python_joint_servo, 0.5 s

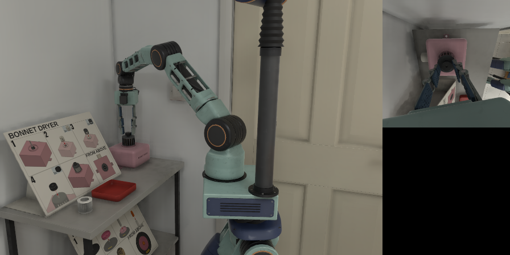R joints 35 42 -18 65 12 74 42, 460 -433 161, 0 -1 -100, -100 8 0, 39. Torso joints 345. Base. Camera 87 1095 527, 5 -97 -22, -100 -5 0
arm.servo_j([0.615, 0.739, -0.317, 1.137, 0.217, 1.293, 0.740])
arm.gripper.move(0.039)
torso.move(0.345)
base.move(0.000, 0.000, 0.000)

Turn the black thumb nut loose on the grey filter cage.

arm.servo_j([0.500, 0.780, -0.540, 1.131, 0.378, 1.324, 1.751])
